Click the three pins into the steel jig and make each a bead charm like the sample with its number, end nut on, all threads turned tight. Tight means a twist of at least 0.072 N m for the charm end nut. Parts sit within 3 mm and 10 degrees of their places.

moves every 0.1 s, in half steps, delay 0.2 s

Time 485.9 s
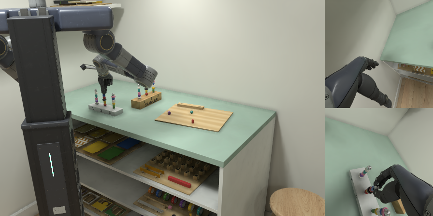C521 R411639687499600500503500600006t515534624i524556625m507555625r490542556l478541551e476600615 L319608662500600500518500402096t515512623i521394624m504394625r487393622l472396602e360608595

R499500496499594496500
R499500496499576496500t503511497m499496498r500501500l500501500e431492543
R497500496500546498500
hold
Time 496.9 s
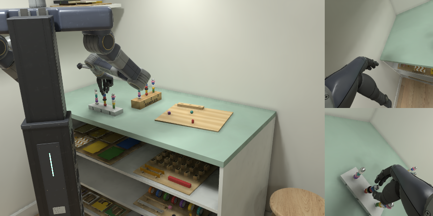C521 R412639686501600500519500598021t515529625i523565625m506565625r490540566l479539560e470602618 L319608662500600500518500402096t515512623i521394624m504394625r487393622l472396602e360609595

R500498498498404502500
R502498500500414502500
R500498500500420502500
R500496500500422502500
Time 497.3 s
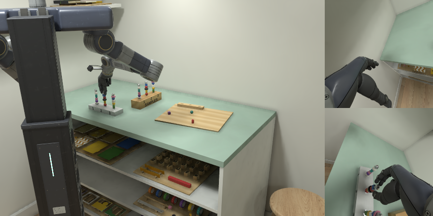C521 R412640686501600500446501584021t515529625i523565625m506565625r490540566l479539560e485591614 L319608662500600500518500402096t515512623i521394624m504394625r487393622l472396602e360608595

R498496502498422502500
R498496502498420500500
R498496500500410502500
R498498498500402502500
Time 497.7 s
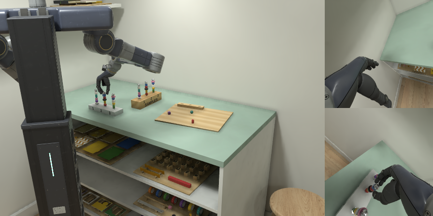C521 R412640686501600500408501539021t515529625i523565625m506565625r490540566l479539560e488583619 L319608662500600500518500402096t515512623i521394624m504394625r487393622l472396602e360608595

R496498499500396500500e431474577
R496498499500394500500
R496498499500394500500
R498498498500394500500t500506500i500496500m500496500e393462568
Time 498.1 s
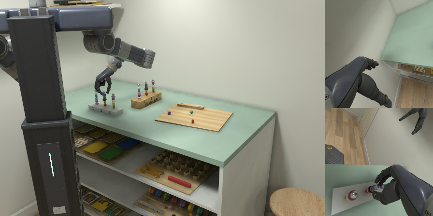C521 R412639687500600500406500465021t515529625i523565625m506565625r490540566l479539560e476580632 L319608662500600500518500402096t515512623i521394624m504394625r487393622l472396602e360609595

R498498498502394498500i500495500m500495500
R498496498502396498500t500506500i500495500m500495500
R497498496500410498500t500506500i500495500m500495500
R499498496500430498500t500501500i500499500m500495500
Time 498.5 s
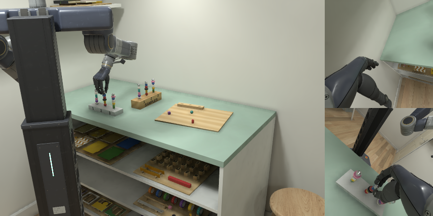C521 R412639687500600500452500412014t515533625i523562625m506562625r490540566l479539560e455573646 L319608662500600500518500402096t515512623i521394624m504394625r487393622l472396602e360609595

R502498498500460498500m500495500e462486506
R502500498502486498500t500504499i500497499m500499500
Rt500510498i500495499m500499499r500500499l500500499
Rt501513496i499494498m500498498r500500497l500500497
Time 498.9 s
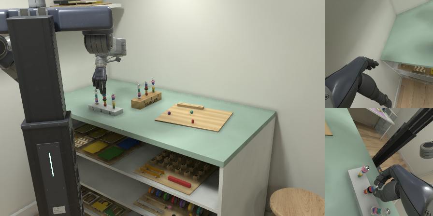C521 R411639687500600500503500400009t515534625i524560626m506556626r490540566l479539560e442569650 L319608662500600500518500402096t515512623i521394624m504394625r487393622l472396602e360609595

Rm500497498l501500497
R501498496500502500500r500500497
R501498496500524500500t501510497i499493498r500500497l501501497
R500498498500552500500
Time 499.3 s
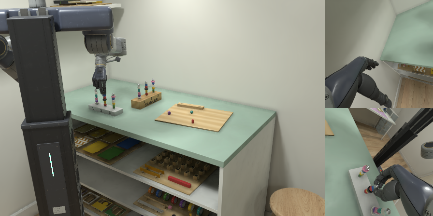C521 R411639687500600500503500400007t515537625i524560626m507557625r490540563l479539557e442569650 L319608662500600500518500402096t515512623i521394624m504394625r487393622l472396602e360609595

R500498498500576500500r500500497l500500498
R502500498502596500500m499496498r500501497l500500498e585520475
R502500498502604500500t503511497l500500498
R502498498500606502500t504512496i498493498m500495498r500501498l500501498
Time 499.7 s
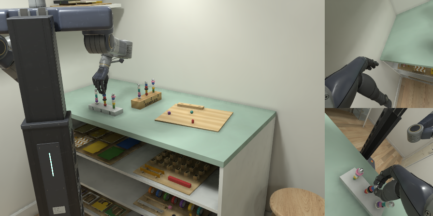C521 R411639687501600500459500409006t514537625i525559626m507557625r490540560l479539554e449571648 L319608662500600500518500402096t515512623i521394624m504394625r487393622l472396602e360609595

R502498498500606502500t504513496r500501498e597536433
R502500498502606500500i498492497l500501499
R499500496502606500500t503512496l500501499e578526426
R499500496502604502500r499501499
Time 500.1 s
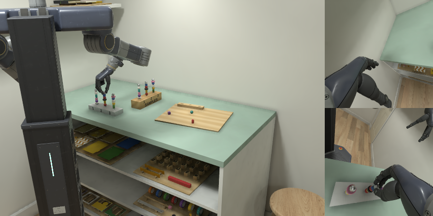C521 R412639687501600500406501467005t514538624i525559626m507556625r490542557l479540552e472578636 L319608662500600500518500402096t515512623i521394624m504394625r487393622l472396602e360608595

R499500496502596502500
R499500496500588500500e529514453
R497500494500584500500e503544455
R497500494500584500500e486562458
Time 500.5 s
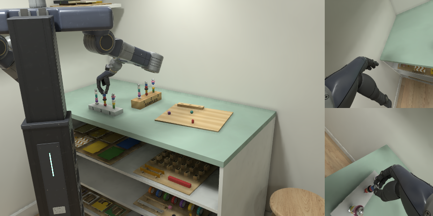C521 R413639687501600500409501541005t514537625i525559626m507556625r490542556l478541551e486583621 L319608662500600500518500402096t515512623i521394624m504394625r487393622l472396602e360609595

R497500496500582500500
R499500496502588500500
R497500496502596498500t504513496l500501500
R497500496500602498500
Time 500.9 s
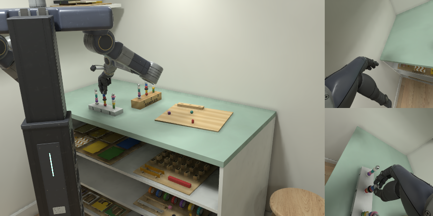C521 R412639686500600500451500587005t514537625i525559625m507556625r490543556l478541551e485593612 L319608662500600500518500402096t515512623i521394624m504394625r487393622l472396602e360608595

R499500496500604498500e420536534
R499500496500606498500
R499500496500608498500e410508558
R497500494498600498500
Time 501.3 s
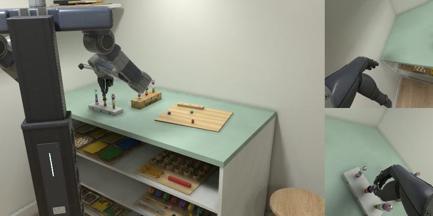C521 R412639686499600500527500596005t515537625i525559626m507556625r490543556l478542551e471604614 L319608662500600500518500402096t515512623i521394624m504394625r487393622l472396602e360608595

R497500494498582498500
R497500494498556498500
R499500494500526498500
hold
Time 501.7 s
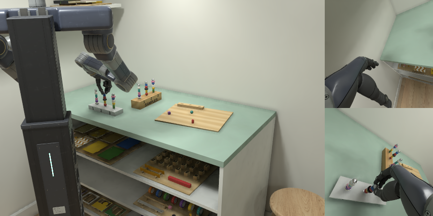C521 R412639686499600501581500558005t515537625i525559626m507556625r490543556l478542551e453606624 L319608662500600500518500402096t515512623i521394624m504394625r487393622l472396602e360608595

hold
hold
Rt504512496m499497499
Rt502506499i499496499m500499500
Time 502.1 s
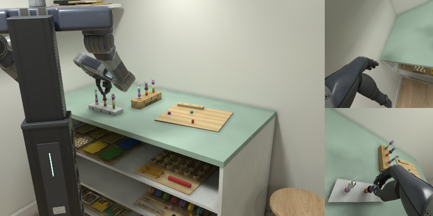C521 R412639686500600501585500553005t515537625i525559626m507556625r490543556l478542551e450605625 L319608662500600500518500402096t515512623i521394624m504394625r487393622l472396602e360608595

Rt500499500i500501500m501500500
Rt500498500i500502500m501502500
Rt500497500i500503500m500503500
Rt500497500i500503500m500504500
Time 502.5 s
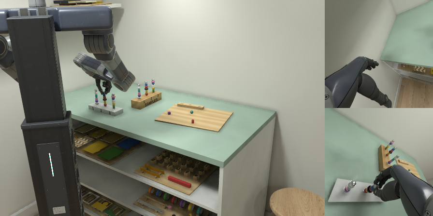C521 R412639686500600500585500553008t515536625i525561626m507556625r490543556l478542551e450605625 L319608662500600500518500402096t515512623i521394624m504394625r487393622l472396602e360608595

Rt500495500i500504500m500505500r500499502l500499502
R500498498i499501499r501497504l500499503
Rm499503500r500498506l501498505
Ri499499500r500499504l501499503
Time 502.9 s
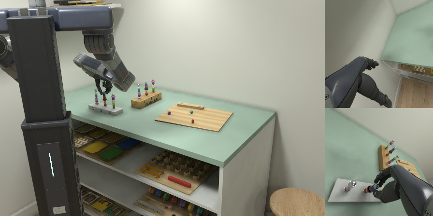C521 R412640686500600500585500553016t515531625i525565626m507561625r490542557l478542552e450605625 L319608662500600500518500402096t515512623i521394624m504394625r487393622l472396602e360608595

Rt500500499l501498504
Rr500500502
Ri500499500r500500502l501499503
Rr500500502
Rr500500502l500500501
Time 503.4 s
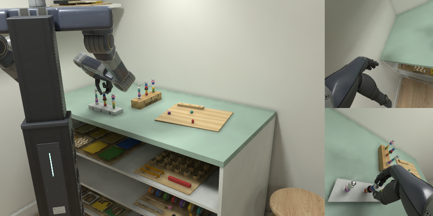C521 R412639686500600500585500553018t515530624i524564625m506563625r490540563l479539558e450605625 L319608662500600500518500402096t515512623i521394624m504394625r487393622l472396602e360608595

Rt500499500i500502500m500502500r500500502
R500498498500482500500e518496499
R500498498500454500500
R502498500500426500500
R502498498500406500500e576502454
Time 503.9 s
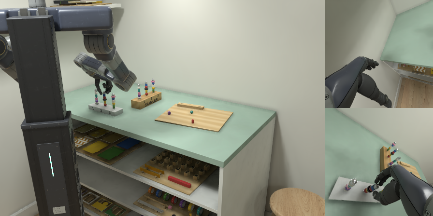C521 R412639686500600500579500562020t515529624i524565625m506565625r490540566l478539559e452605625 L319609662500600500518500402096t515512623i521394624m504394625r487393622l472396602e360608595

R502498498500398500500
R500498498500394500500e584480453
R500498498500394502500
R500498498500394502500
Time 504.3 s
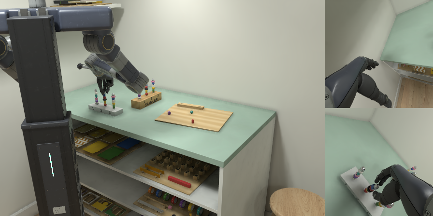C521 R412640686501600500519500598021t515529624i524565625m506565625r490540566l478539559e467605616 L319608662500600500518500402096t515512623i521394624m504394625r487393622l472396602e360609595

R500498500500400502500e563438505
R502498500500412502500
R502496502500418502500
R500496502498418500500
